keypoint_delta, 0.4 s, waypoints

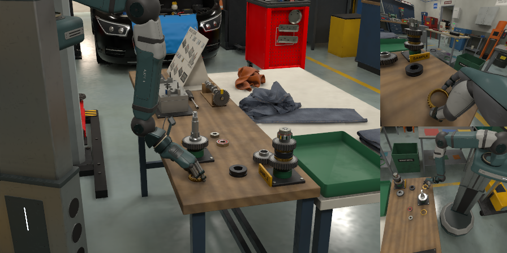R 10 683 1335, 40 86 32, 62 0 -78, 33, tips 15 13 124, 15 78 126, 6 44 72. Base. Camera 698, -1 36 93, 100 2 0

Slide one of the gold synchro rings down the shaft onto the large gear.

R501440512506501490488501516t500515498i501486498m500500496 B500500500
